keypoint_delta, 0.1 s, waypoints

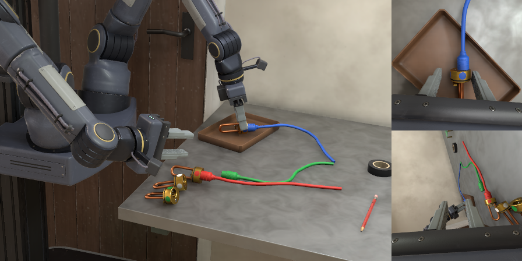R -2 549 1233, 73 25 63, -25 96 -9, 31. L 154 669 1670, 27 96 1, 8 -1 -100, 54. Camera 1527, 2 39 92, 100 -4 0

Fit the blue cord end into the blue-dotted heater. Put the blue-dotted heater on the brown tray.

R500500501500500499501500500 L489437500501499499501500499
